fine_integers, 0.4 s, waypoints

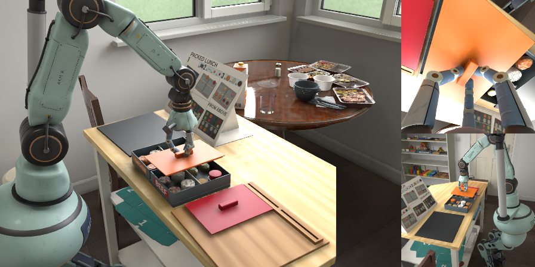R 363 87 117, 1 -1 -100, -35 94 -1, 20, tips 0 -18 147, 15 11 148, -15 11 148. Base. Camera 196 -1033 752, 18 88 -45, 98 -20 0
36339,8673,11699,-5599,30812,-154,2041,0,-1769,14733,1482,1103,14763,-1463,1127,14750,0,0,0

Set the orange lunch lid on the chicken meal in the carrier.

32807,18629,11048,-5609,30825,-16,563,0,185,13689,1387,-120,14496,-1201,-208,14395,-5,-5,0
